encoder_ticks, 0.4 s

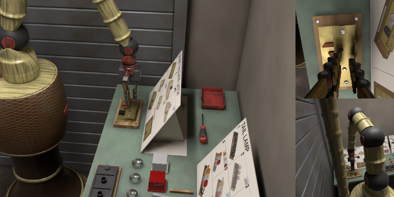R joints -3 14 40 101 0 24 -83, 506 24 86, 0 0 -100, 100 -8 0, 16. Torso joints 260. Base. Camera 646 -1299 1078, -4 80 -59, 100 5 0
2018,2208,2508,3195,2053,2323,1105,16,260,0,0,2048

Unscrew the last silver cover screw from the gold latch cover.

2057,2204,2509,3199,2050,2321,1485,16,260,0,0,2048
